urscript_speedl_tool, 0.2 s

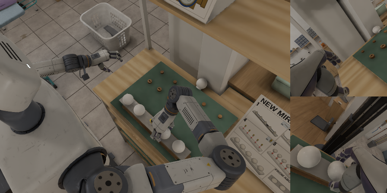R -23 943 376, 0 100 1, -79 1 -62, 60, tips 15 9 125, 24 84 126, 6 84 125, -10 40 66, -21 39 60. L -264 886 740, 41 89 23, -77 47 -43, 71, tips 15 -4 124, 23 -90 125, 6 -90 125, -10 -40 66, -21 -39 60. Base. Camera 1022, -10 85 52, 99 12 0

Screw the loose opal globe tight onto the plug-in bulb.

speedl(in_tool([0.006, 0.000, -0.003, -0.01, -0.01, -1.71]), a=5) # right
rq_move(140) # right
set_thumb([0.002, 0.058, 0.000]) # right
set_index([-0.005, -0.061, 0.000]) # right
set_middle([0.000, -0.063, 0.000]) # right
set_ring([0.000, 0.000, 0.000]) # right
set_little([0.000, 0.000, 0.000]) # right
speedl(in_tool([0.000, 0.000, 0.000, 0.00, 0.00, 0.00]), a=5) # left
rq_move(65) # left
set_thumb([0.000, 0.000, 0.000]) # left
set_index([0.000, 0.000, 0.000]) # left
set_middle([0.000, 0.000, 0.000]) # left
set_ring([0.000, 0.000, 0.000]) # left
set_little([0.000, 0.000, 0.000]) # left
set_base([0.000, 0.000, 0.00])
